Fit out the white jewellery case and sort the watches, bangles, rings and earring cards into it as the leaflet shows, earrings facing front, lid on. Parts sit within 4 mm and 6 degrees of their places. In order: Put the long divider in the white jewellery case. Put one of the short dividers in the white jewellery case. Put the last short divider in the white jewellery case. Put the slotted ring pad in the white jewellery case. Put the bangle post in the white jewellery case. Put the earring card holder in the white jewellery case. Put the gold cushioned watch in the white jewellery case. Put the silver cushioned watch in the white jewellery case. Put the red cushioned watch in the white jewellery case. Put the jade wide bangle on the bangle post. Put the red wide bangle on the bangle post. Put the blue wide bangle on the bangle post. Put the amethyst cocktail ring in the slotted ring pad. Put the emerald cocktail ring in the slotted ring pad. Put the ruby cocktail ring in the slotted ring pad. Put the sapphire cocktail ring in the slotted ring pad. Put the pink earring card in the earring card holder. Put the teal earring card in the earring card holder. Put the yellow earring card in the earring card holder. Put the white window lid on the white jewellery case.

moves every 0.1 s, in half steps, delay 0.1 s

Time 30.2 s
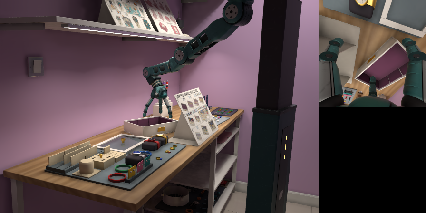C509 R497577685500600500422500563148t500416653i573542653m427542653e528494655

hold
B505500500
B517500500
B533500500
B546500500
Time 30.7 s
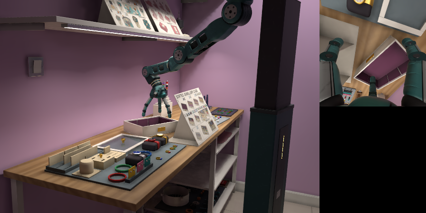C509 R493576688499600501422499563148t500416653i573542653m427542653e523494659

B554500501
B556500501
B551500501
B541500500
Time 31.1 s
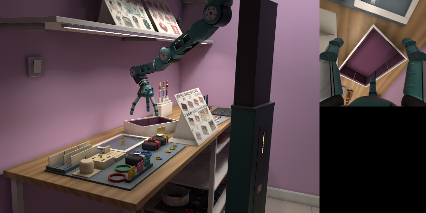C509 R473578704500600500422500563148t500416653i573542653m427542653e505494673

B526500500
B510500501
B501500506
B499500515
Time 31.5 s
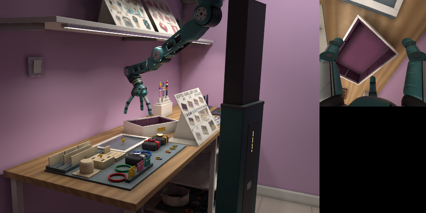C509 R468577707500600500422500562148t500416653i573542653m427542653e500494677

B501500525
R496502500 B502500535
B503500544
R496502499 B503500552
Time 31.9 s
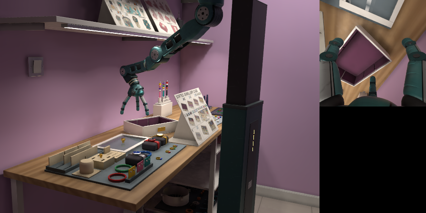C509 R459577697500600500416500555148t500416653i573542653m427542653e494494670

B503500559
B503500565
R502498498 B504500571
B504500577
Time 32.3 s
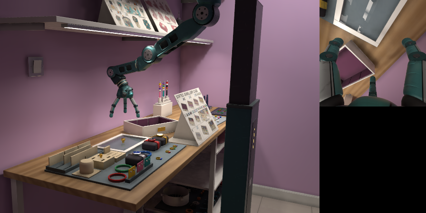C509 R446577676500600500408500538148t500416653i573542653m427542653e484494656

B504500580
B505500583
R500500498 B505500584
B505500585
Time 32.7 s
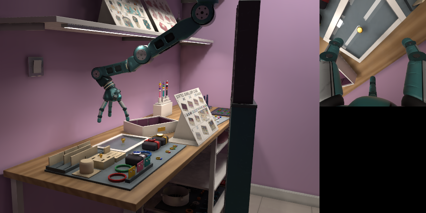C509 R433577646500600500401500515148t500416653i573542653m427542653e475494636

B504500584
B504500582
B504500578
B504500574
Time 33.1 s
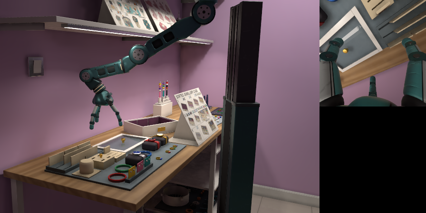C509 R428577614500600500400500491148t500416653i573542653m427542653e472494614

B504500569
B504500563
B504500555
R501500503 B503500547
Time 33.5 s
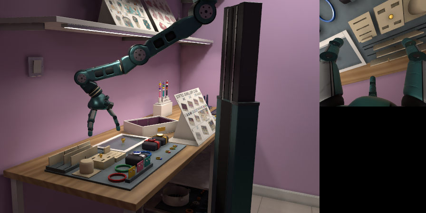C509 R430577589500600500404500473148t500416653i573542653m427542653e472494597

B502500538
B501500530
R499498502 B501500520
B501500510
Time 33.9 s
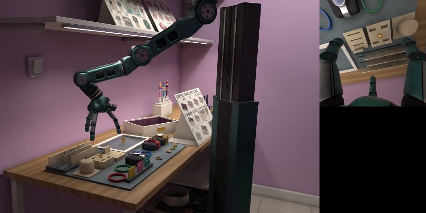C509 R433577577500600500407500464148t500416653i573542653m427542653e474494589

R498500503
hold
hold
hold
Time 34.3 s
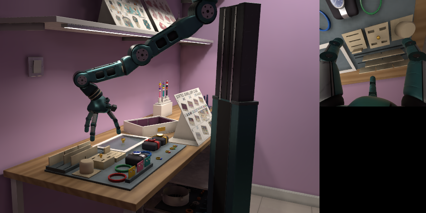C509 R433577576500600500407500463148t500416653i573542653m427542653e474494589

hold
hold
R500494500e500494500
R500482500e500480500
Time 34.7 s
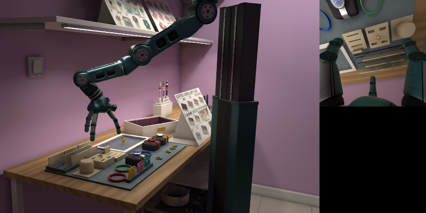C509 R433576576500600500407500464148t500416653i573542653m427542653e474493589

R500468500e500466500
R500462500e500462500
R502470501e500470500
R502486501e500486500
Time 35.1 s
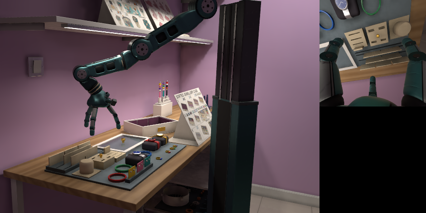C509 R432570576500600500407500464148t500416653i573542653m427542653e474488589

hold
hold
hold
hold
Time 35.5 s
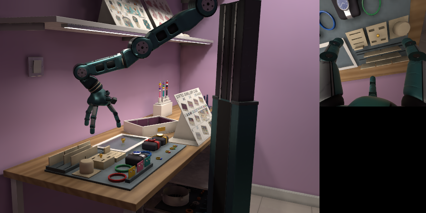C509 R433569577500600500407500464148t500416653i573542653m427542653e474486589

R484496505504514511500t500503500i497498500m503498500
R463492512509530522500t500509500i493496500m507496500
R447488520511548529500t500512500i490494500m510494500
R438486525512558534500t500510500i491495500m509495500
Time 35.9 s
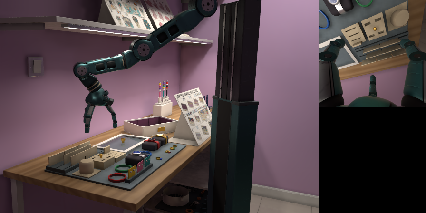C509 R426568579488599507402489482135t500424653i566538653m434538653e475489590

R438484531510564536500t500507500i491495500m509495500
R444482533509566535500t500505500i491495500m509495500
R453480532508568532500t500505500i491495500m509495500
R460480532506570528500t500506500i491495500m509495500
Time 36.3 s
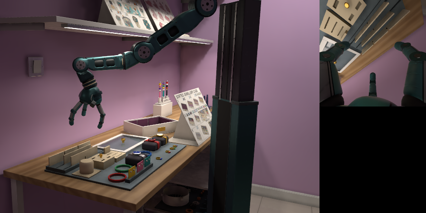C509 R413564586472593524410466527113t500433653i555532653m445532653e477491593

R466480532502570527500t500507500i491495500m509495500
R471480528499570524500t500508500i490494500m510494500
R476484525496572522500t500508500i490494500m510494500
R480482523494572521500t500508500i490494500m510494500
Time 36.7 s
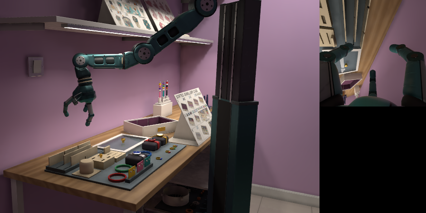C509 R408560592472588538437453562093t500441653i545526653m455526653e477492595

R487484517491572518500t500508500i490494500m510494500
R490484510488572516500t500508500i489494500m511494500
R492486504483572512500t500510500i489494500m511494500
R493486502481570511500t500512500i489494500m511494500
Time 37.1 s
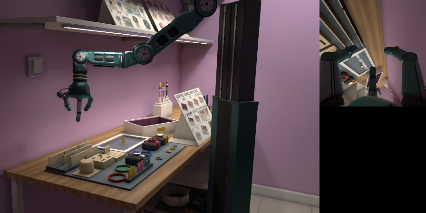C509 R405557595485589543490455589064t500452653i532518653m468518653e476492598

R492486497478570509500t500512500i489493500m511493500
R493486490475570509500t500513500i489493500m511493500
R491482483472570506500t500513499i494497499m506497499
R489482479471568505500t500513499i495497499m505497499
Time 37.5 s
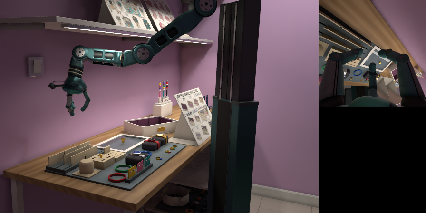C509 R404554593499595531538471588035t500468653i520511653m480511653e476493601

R485476473466566504500t500512500
R483476469465564503500t500506497i488493495m512493495
R482474471466556502500t500501500i499499500m501499500
R484478475470544502500t500501500
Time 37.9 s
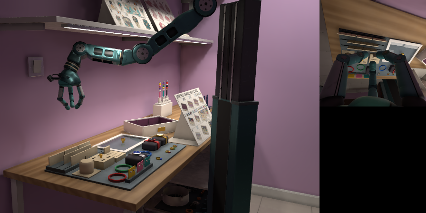C509 R400549586506600506575492566017t500478651i512507650m488507650e476492603

R489486484483524502500t500512496i490494494m510494494
R498496493494508501500t500500501i502501501m498501501
Rt500501500i498499500m502499500
Rt500496503i508504504m492504504
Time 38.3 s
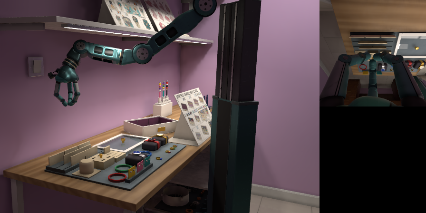C509 R399547584505600497582497558014t500481651i512507650m488507650e476493603

hold
hold
R500502500
R500510500e500510500
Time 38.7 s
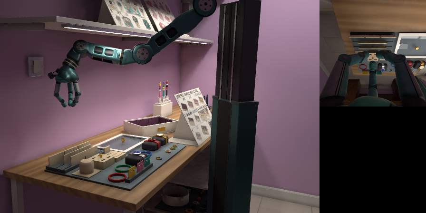C509 R399547584505600497581497558021t500481652i516509652m484509652e476493603

R500522500e500524500
R500536500e500538500
R500546500e500544500
R500554500e500544500
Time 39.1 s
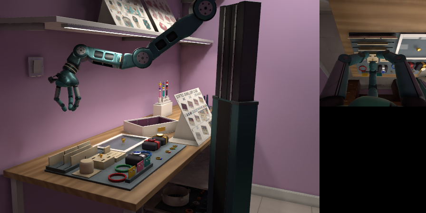C509 R399553584505600497581497558022t500481652i517510652m483510652e476497603

R500552500e500542500
R500546500e500542500
R500542500e500544500
R500542500e500544500
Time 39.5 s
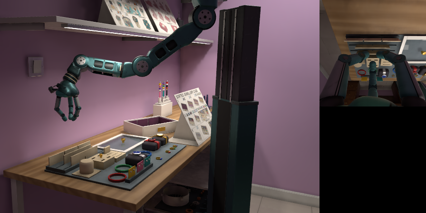C509 R399564584505600498581497558022t500481652i517510652m483510652e476506603

R500544500e500544500
R500544500e500544500
R500542500e500544500
R500542500e500544500
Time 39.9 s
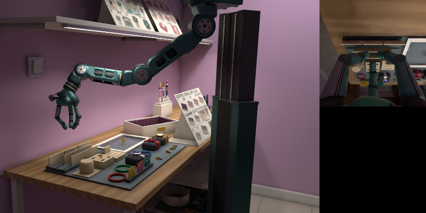C509 R399574584505600497581497558022t500481652i517510652m483510652e476518603

R500540500e500544500
R500542500e500544500
R500544500e500544500
R500546500e500544500
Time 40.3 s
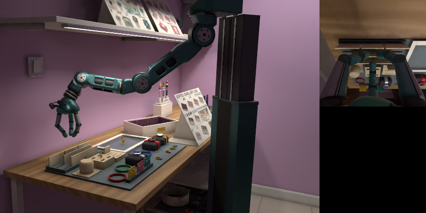C509 R399583584505600498581497558022t500481652i517510652m483510652e476527603

R500542500e500544500
R500534500e500544500
R500524500e500536500
Re500520500
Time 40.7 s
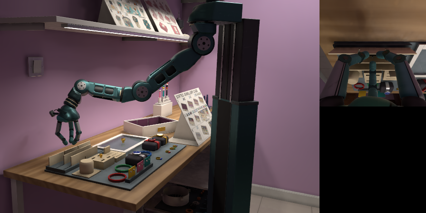C509 R399590584505600497581497558022t500481652i517510652m483510652e476536603

R500502500
hold
hold
hold
hold
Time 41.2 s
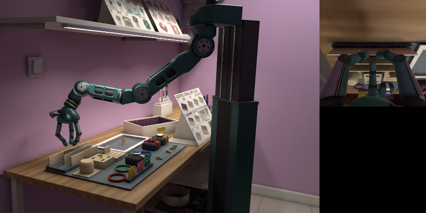C509 R399591584505600497581497558022t500481652i517510652m483510652e476536603

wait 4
R501516498
R500532497
R501536498
R500528500
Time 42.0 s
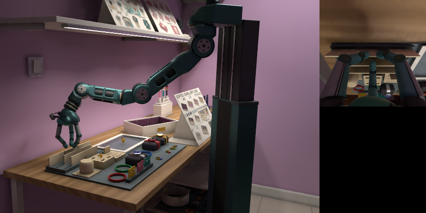C509 R399595584505600498581497558022t500481652i517510652m483510652e476536603

R500518500
hold
hold
hold
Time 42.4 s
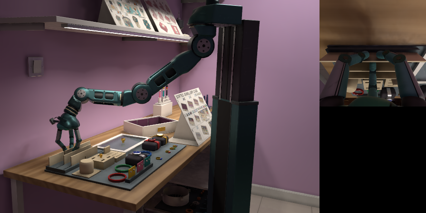C509 R399598584505600497581497558022t500481652i517510652m483510652e476536603

Rt500505500i496498500m504498500
hold
Rt500505500i496498500m504498500
Rt500505500i496498500m504498500
Rt500505500i496498500m504498500
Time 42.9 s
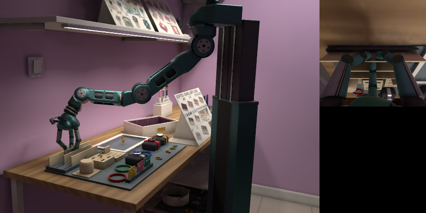C509 R399598584505600497581497558013t500486653i513507652m487507652e476536603

Rt500505500i496498500m504498500
Rt500505500i496497500m501500500
Rt500506500i495497500
Ri495497500
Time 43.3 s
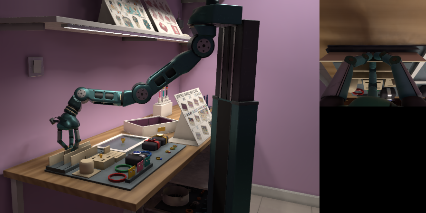C509 R399598584505600497581497558005t500491653i509505653m488507653e476536603

Rt500504498i496498498m505497498
Rt500509494i489494492m514492492
Rt500515490i482490486m521488487
Rt500517489i481489485m522487485
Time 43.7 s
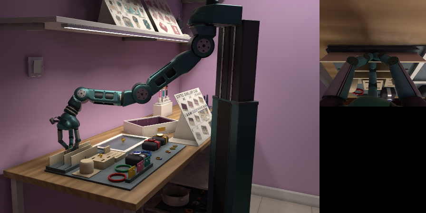C509 R399598584505600498581497558001t500493653i507504652m489506653e476536603

Rt500516490
hold
hold
R500496500
R500488500e501488498
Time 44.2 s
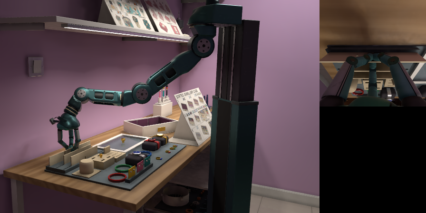C509 R399598584505600497581497558000t500494652i506503651m490506652e476536603

R500476500e500476500
R500464500e500464500
R501454498e501460498
R501446498e501458498
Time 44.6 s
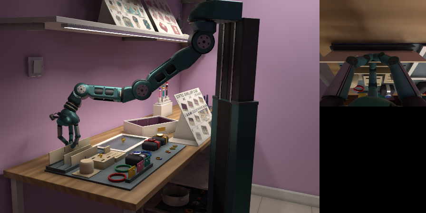C509 R399591584505600497581497558000t500494652i506503651m490506652e476530603

R500450500e500458500
R502456501e500458500
R502458501e500456500
R500458500e500454500
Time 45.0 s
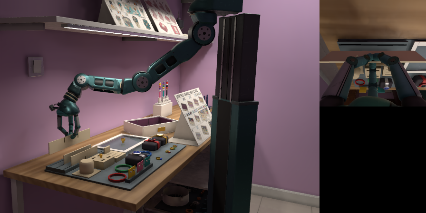C509 R399582584505600498581497558000t500494652i506503651m490506652e476523603

R500458500e498454499
R500456500e500456500
R500456500e500456500
R500456500e500456500
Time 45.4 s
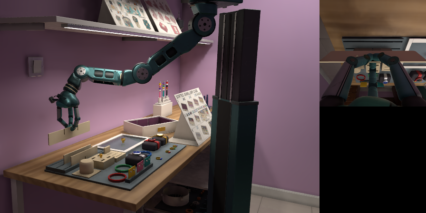C509 R399571584505600497581497558000t500494652i506503651m490506652e476512603

R500456500e500456500
R500454500e500456500
R500456500e500456500
R500458500e500456500
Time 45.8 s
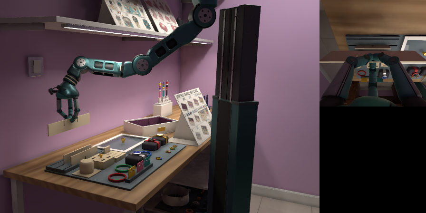C509 R399562584505600497581497558000t500494652i506503651m490506652e476502603

R500460500e500456500
R500464500e500456500
R500472500e500462500
R500484500e500478500
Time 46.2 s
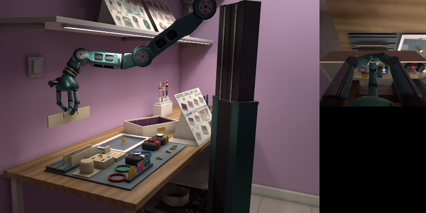C509 R399555584505600497581497558000t500494652i506503651m490506652e476493603

hold
hold
hold
hold
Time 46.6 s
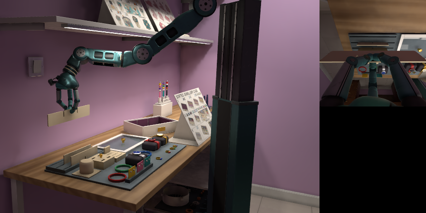C509 R399554584505600497581497558000t500494652i506503651m490506652e476493603

R514498518500502500500
R527498541500504500500
R542498567500504500500
R551498585500506500500
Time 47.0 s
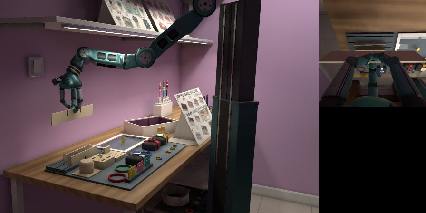C509 R404554591505600497583498556000t500494652i506503651m490506652e482499607

R558500595500508500500
R558500598501508498500
R560500596501508498500
R558502595500508497500
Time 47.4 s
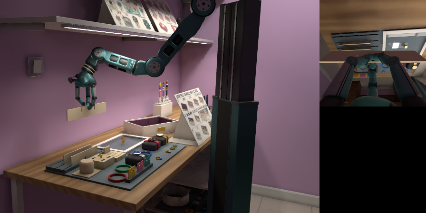C509 R416554611504600497586498552000t500494652i506503651m490506652e493509616

R558502595500508497500
R557500597501508498500
R558500598501510498500
R560500596500510500500
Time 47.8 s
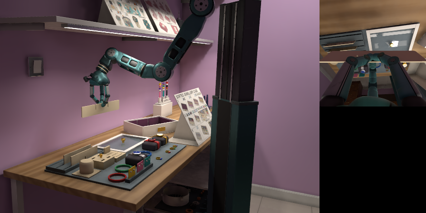C509 R427554629504600497588497547000t500494652i506503651m490506652e500513621

R560500596500510500500
R558500595501510498500
R558502595501510498500
R558502595501510498500
